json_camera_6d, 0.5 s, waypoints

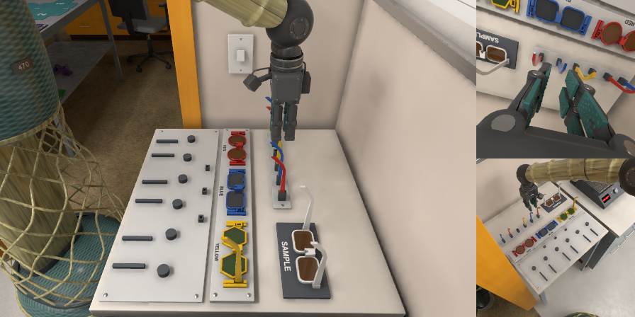R 99 -67 723, 4 77 63, 1 -63 77, 25. Base. Camera 592, 0 -77 -64
{"arm": {"position": [0.099, -0.067, 0.723], "rotation": [-0.999, 0.021, 0.031, 0.011, -0.634, 0.773], "gripper": 0.025}, "base": [0.000, 0.000, 0.000]}

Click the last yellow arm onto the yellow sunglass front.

{"arm": {"position": [0.117, -0.078, 0.798], "rotation": [-0.999, 0.019, 0.035, 0.015, -0.640, 0.768], "gripper": 0.025}, "base": [0.000, 0.000, 0.000]}
